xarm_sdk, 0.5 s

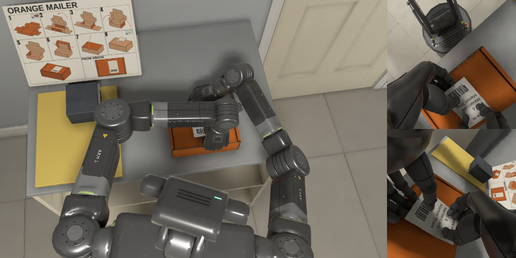R 509 -15 890, -6 -1 -100, -19 98 1, 25, tips 16 27 124, 21 67 125, 5 66 124, -12 68 122, -27 70 109. L 438 -33 903, 61 20 -76, 77 6 63, 18, tips 15 -31 124, 21 -65 125, 4 -63 125, -13 -60 121, -28 -63 109. Base. Camera -80 -13 2048, 42 2 -91, 10 -100 2
right.set_servo_cartesian([508.6, -14.6, 889.7, 179.7, -3.6, -169.0])
right.set_gripper_position(219)
right.move_thumb(15.7, 26.6, 124.3)
right.move_index(21.2, 67.0, 125.1)
right.move_middle(4.6, 65.8, 124.4)
right.move_ring(-12.4, 68.0, 121.5)
right.move_little(-27.5, 69.9, 109.3)
left.set_servo_cartesian([437.8, -32.7, 903.5, 140.3, -6.6, 100.1])
left.set_gripper_position(162)
left.move_thumb(15.2, -30.7, 124.1)
left.move_index(20.9, -64.8, 124.5)
left.move_middle(3.9, -63.2, 125.0)
left.move_ring(-12.6, -59.9, 121.1)
left.move_little(-27.8, -63.2, 109.0)
base.move(0.0, 0.0, 0.0)

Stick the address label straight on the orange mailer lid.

right.set_servo_cartesian([507.1, -15.7, 880.6, 179.9, -4.2, -169.1])
right.set_gripper_position(273)
right.move_thumb(14.9, 26.6, 124.4)
right.move_middle(3.3, 78.8, 129.4)
right.move_little(-27.5, 69.7, 109.3)
left.set_servo_cartesian([435.3, -32.9, 903.6, 140.6, -6.6, 100.1])
left.set_gripper_position(166)
left.move_thumb(15.4, -30.2, 124.1)
left.move_index(21.0, -64.1, 125.0)
left.move_middle(3.9, -63.6, 125.0)
left.move_ring(-12.6, -63.9, 122.0)
left.move_little(-27.2, -66.1, 109.0)
base.move(-0.1, 0.1, 0.0)
